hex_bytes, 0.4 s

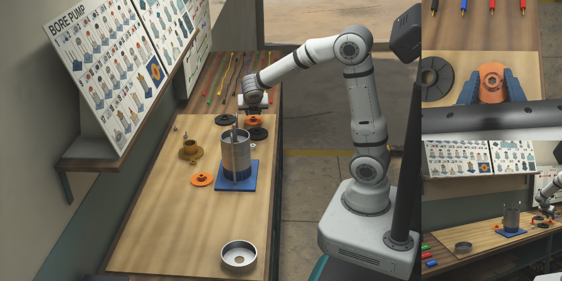R 95 817 1559, 4 77 64, 100 0 -6, 35. Base. Camera 871, -4 51 86, 100 9 0

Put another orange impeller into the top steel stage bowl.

7B47FC8627EC800816AD6800800800
